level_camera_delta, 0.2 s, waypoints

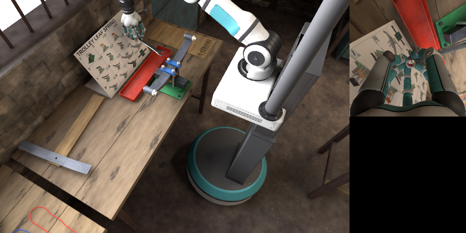R -223 884 1084, 9 99 -7, -39 -3 -92, 18, tips 0 -14 144, 23 -9 145, 14 19 146, -8 10 145, -11 -4 145. Base. Camera 1923, 0 85 53, 100 0 0

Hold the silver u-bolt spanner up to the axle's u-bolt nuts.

R508519498501500500485t502510495i473514481m488474482r512496494l510501495 B500500500
